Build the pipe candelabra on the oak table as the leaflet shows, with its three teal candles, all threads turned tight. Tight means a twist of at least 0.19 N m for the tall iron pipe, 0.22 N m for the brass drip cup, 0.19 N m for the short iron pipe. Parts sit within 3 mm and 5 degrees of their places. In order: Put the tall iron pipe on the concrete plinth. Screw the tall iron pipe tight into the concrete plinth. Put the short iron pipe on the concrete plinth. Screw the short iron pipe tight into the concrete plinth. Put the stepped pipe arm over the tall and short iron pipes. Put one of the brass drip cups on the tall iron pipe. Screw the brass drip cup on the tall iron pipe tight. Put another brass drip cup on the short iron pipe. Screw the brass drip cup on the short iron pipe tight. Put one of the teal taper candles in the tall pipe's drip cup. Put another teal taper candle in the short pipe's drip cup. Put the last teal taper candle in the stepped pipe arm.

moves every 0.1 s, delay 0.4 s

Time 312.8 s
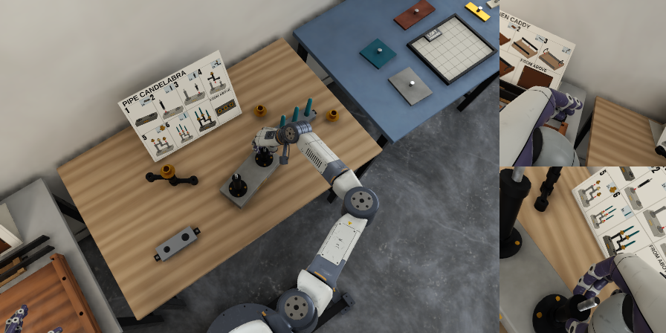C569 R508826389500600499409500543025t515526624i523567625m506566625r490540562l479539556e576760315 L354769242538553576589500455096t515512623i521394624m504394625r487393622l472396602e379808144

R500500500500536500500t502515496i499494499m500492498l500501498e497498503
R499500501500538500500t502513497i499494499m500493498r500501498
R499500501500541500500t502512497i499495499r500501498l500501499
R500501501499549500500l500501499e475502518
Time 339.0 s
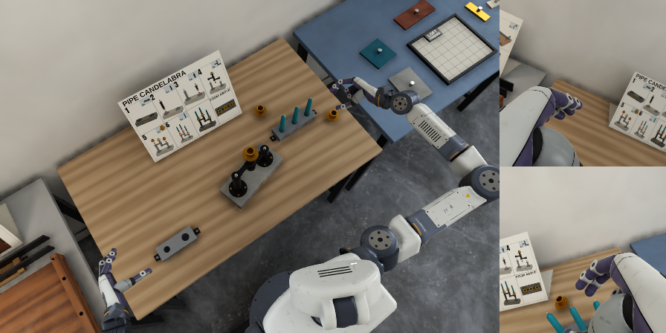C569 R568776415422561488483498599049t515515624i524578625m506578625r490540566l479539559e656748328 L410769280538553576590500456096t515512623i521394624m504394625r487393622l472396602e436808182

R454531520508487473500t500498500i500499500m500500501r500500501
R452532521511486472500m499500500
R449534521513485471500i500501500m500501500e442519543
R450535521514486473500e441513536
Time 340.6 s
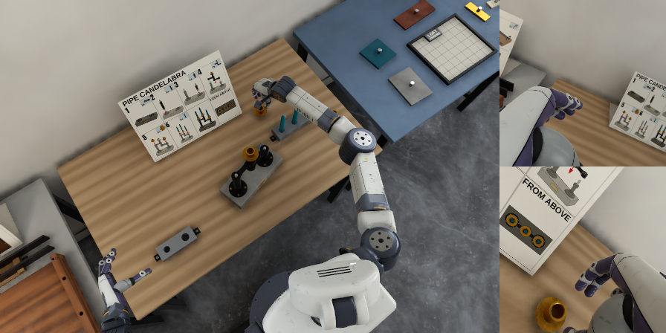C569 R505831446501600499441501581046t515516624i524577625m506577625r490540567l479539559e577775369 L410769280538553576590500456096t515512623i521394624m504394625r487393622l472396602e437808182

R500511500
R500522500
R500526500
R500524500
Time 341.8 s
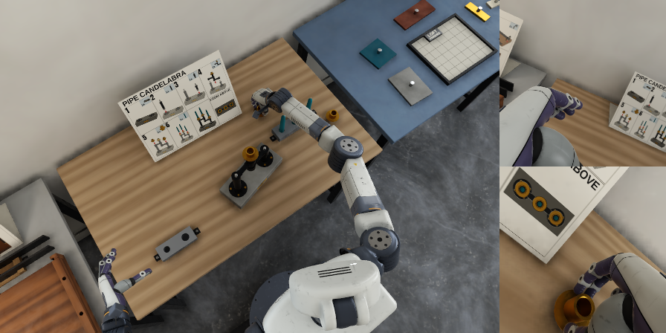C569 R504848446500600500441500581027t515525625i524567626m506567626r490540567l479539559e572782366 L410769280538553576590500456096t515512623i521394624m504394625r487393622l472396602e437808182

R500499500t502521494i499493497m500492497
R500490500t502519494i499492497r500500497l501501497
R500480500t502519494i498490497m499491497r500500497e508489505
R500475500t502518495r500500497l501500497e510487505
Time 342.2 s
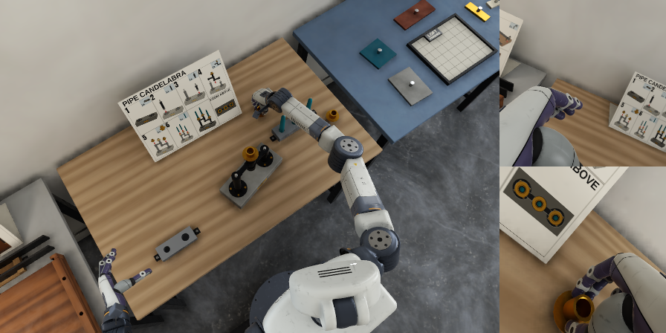C569 R504848446500600500441500581024t515526624i524565626m506565625r490540565l479539559e572782366 L410769280538553576590500456096t515512623i521394624m504394625r487393622l472396602e437808182

R500477500r500500497l500500498e507489504
R500487500
R500495500r500500497l500500498
hold
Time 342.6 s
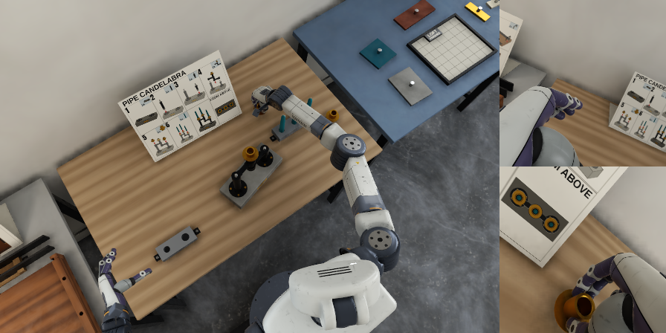C569 R504840446500600500441500581023t515527624i524565625m506565625r490540561l479539555e575779368 L410769280538553576590500456096t515512623i521394624m504394625r487393622l472396602e436808182

hold
R500499500t501518495r500501498l500501499
R500497500e500497500 L500497500e500497500
R500491500e500491500 L500492500e500492500
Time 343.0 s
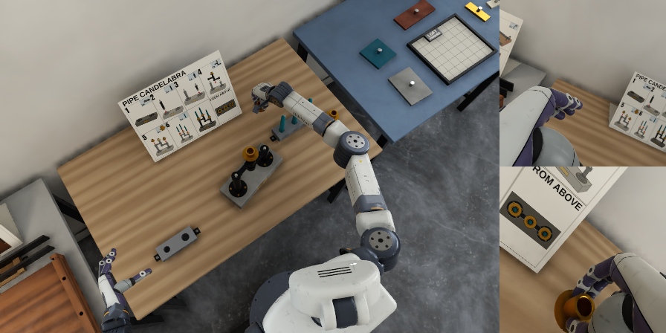C569 R505838446500600500441500581023t515527624i523565625m505565625r490540558l479540553e576777368 L410769280538553576590500456096t515512623i521394624m504394625r487393622l472396602e436808182

R500485500r499501499l500501499e501485500 L500486500e500486500
R500480500e501481500 L500480499e499481500
R500476500e502479500 L500475499e497477500
R500475500r500502499e502479500 L500476500e497477500
R500478500e501480500 L500480500e499480500
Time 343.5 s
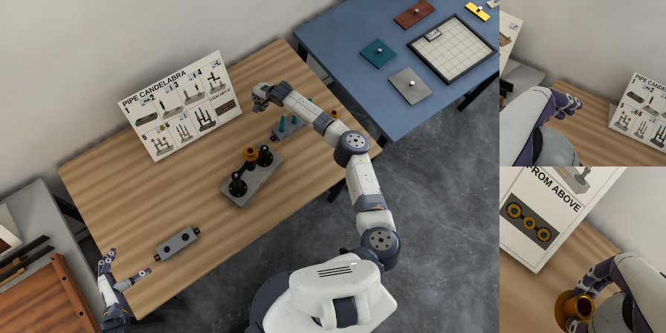C569 R505835446500600500441500581023t515527624i523565625m505565625r490541557l479541552e576774368 L410767280538553576590500456096t515512623i521394624m504394625r487393622l472396602e436804182

R500480500e501481500 L500481500e500481500
R500481500e501481500 L500481500e501481500
R500481499e501480500 L500481500e501480500
R500479499e500479500 L500479500e501479500
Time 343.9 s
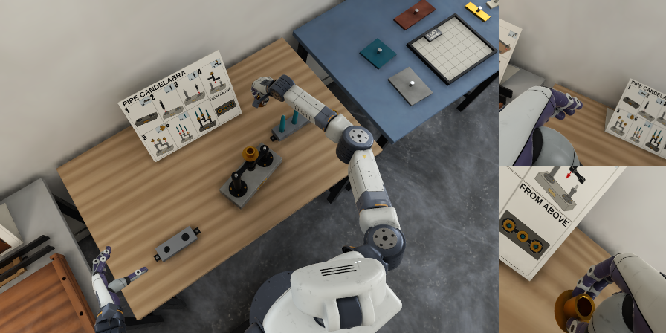C569 R505825446500600500441500581023t515527624i523565625m505565625r490542556l478541551e576765368 L410757280538553576590500456096t515512623i521394624m504394625r487393622l472396602e435795182

R500478500e500478500 L500479499e501479500
R500478500e500478500 L500478499e500479500
R500479500e500480500 L500479500e500479500
R500478500e500479500 L500479500e500479500
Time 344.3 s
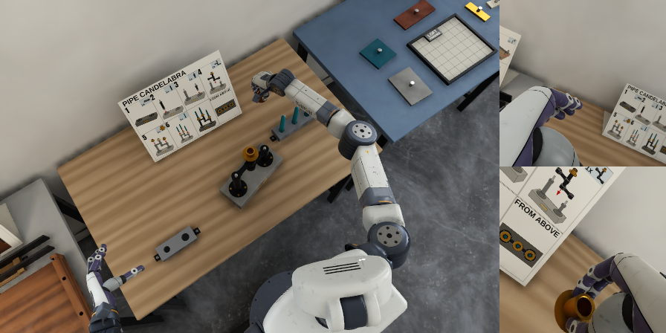C569 R505817446500600500441500581023t515527624i523565625m505565625r490543556l478541551e576756368 L410748280538553576590500456096t515512623i521394624m504394625r487393622l472396602e435786182

R500480500e500480500 L500481500e501481500
R500479500e500479500 L500480500e500480500
R500480500e500480500 L500480500e500480500
R500480500e500480500 L500481500e501480500
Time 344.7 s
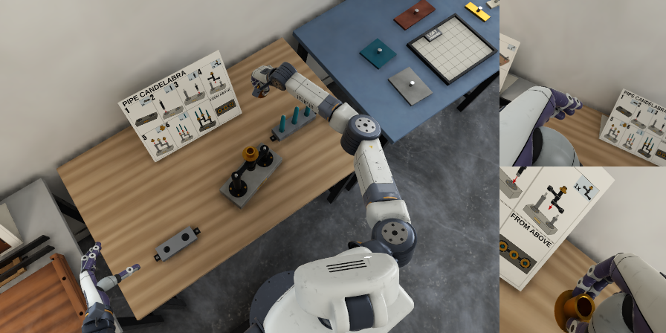C569 R505807446500600500441500581023t515527624i523565625m505565625r490543556l478541551e576747368 L410739280538553576590500456096t515512623i521394624m504394625r487393622l472396602e435777183

R500480500e500480500 L500480500e501480500
R500482500e500480500 L501482500e503482500
R500487500e499483499 L501487499e505486500
R500493499 L500494499e504492499
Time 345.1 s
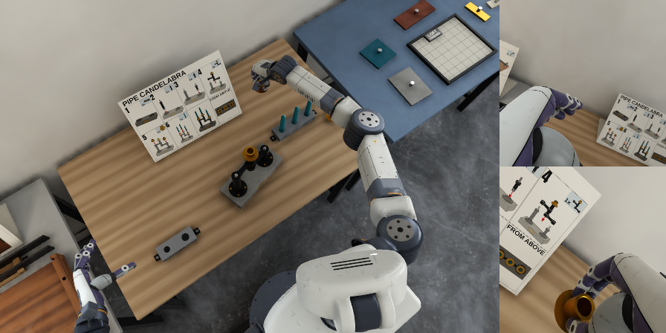C569 R505799446500600500441500581023t515527624i523565625m505565625r490543556l478541551e576739368 L410730280538553576590500456096t515512623i521394624m504394625r487393622l472396602e435768183

hold
R500500500
hold
hold
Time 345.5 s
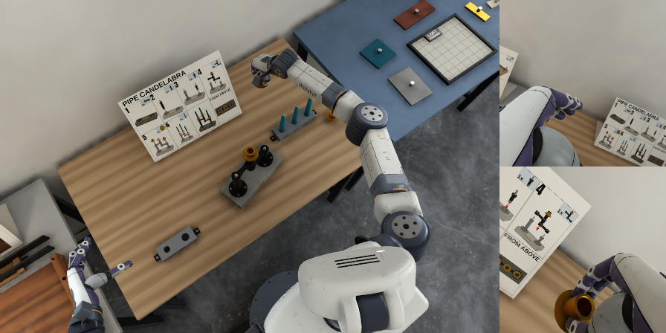C569 R505792446500600500441500581023t515527624i523565625m505565625r490543556l478541551e576732368 L410724279538553576590500456096t515512623i521394624m504394625r487393622l472396602e437762182

R499498498500499500500 L500499500
R498492491501493500500
R496486483501485500500
R494480475500478500500t500518495
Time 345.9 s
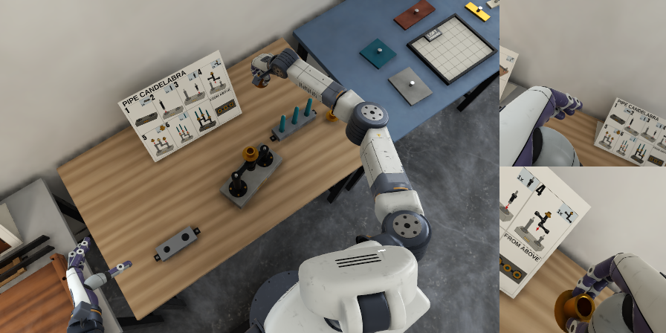C569 R505792446500600500441500581023t515527624i523565625m505565625r490543556l478541551e576732368 L410724280538553576590500456096t515512623i521394624m504394625r487393622l472396602e437762182

R492476469499473500500
R492474466499470500500
R491475465500470500500
R490479463500470500500
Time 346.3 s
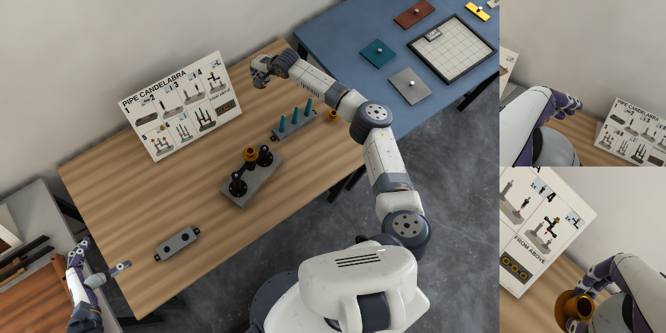C569 R503789441500600501430500571023t515527624i523565625m505565625r490543556l478541551e582731369 L410724280538553576590500456096t515512623i521394624m504394625r487393622l472396602e437762182

R489483460499470500500
R490487460499470500500e499498501
R489489459499470500500e496498501
R489492459499471500500e494500500
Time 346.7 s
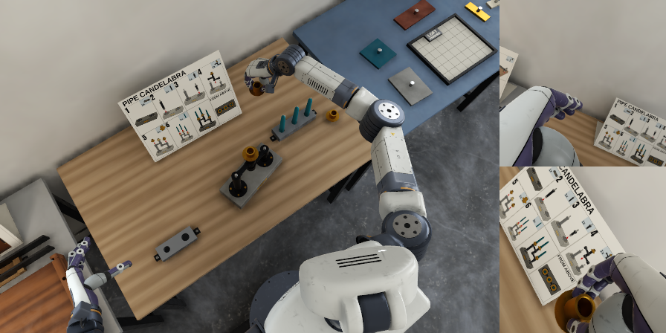C569 R499777424501600501404500530023t514527624i523565625m505565625r490543556l478541551e587730369 L410724280538553576590500456096t515512623i521394624m504394625r487393622l472396602e437762182

R489494457499470500500e491502500
R489496457499469500500e488501500
R489497457499470500500
R488498457499470500500
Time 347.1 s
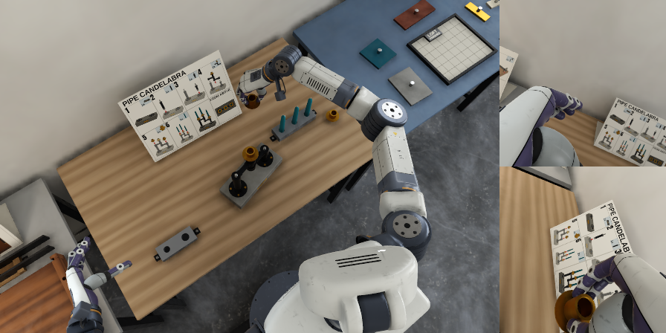C569 R495773410500600501400500492023t514527624i523565625m505565625r490543556l478541551e586729369 L410724280538553576590500456096t515512623i521394624m504394625r487393622l472396602e437762182

R489500458499470500500
R489501458499470500500t503518495
R489502457500470500500
R489504457500470499500
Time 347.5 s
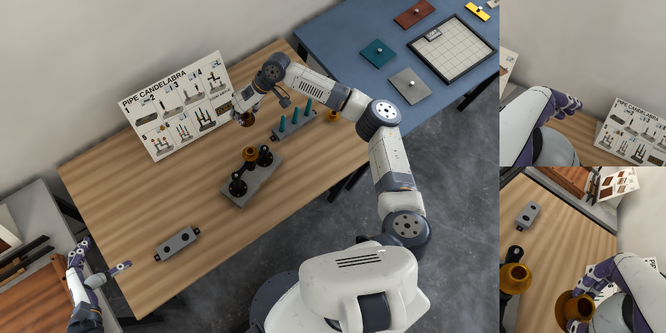C569 R491772391500600501414500450023t514527624i523565625m505565625r490543556l478541551e581730369 L410723280538553576590500456096t515512623i521394624m504394625r487393622l472396602e437762182

R490507459499471499500
R490514463499471500500e472504494
R492522469500471500500
R495530482500471500500
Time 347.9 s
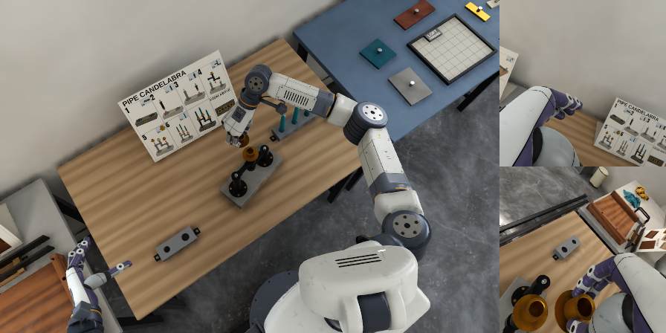C569 R486772373499600501444500417023t515527624i523565625m505565625r490543556l478541551e571733367 L410724280538553576590500456096t515512623i521394624m504394625r487393622l472396602e437762182

R498537493500473500500
R500536500500480499500
R500529500500488499500
R501516500500495500500
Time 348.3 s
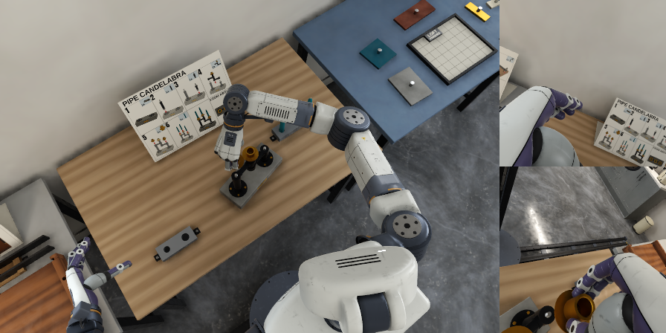C569 R482780358500600500485500401023t515527624i523565625m505565625r490543556l478541551e559736364 L410724280538553576590500456096t515512623i521394624m504394625r487393622l472396602e436762182

hold
hold
hold
L500500500
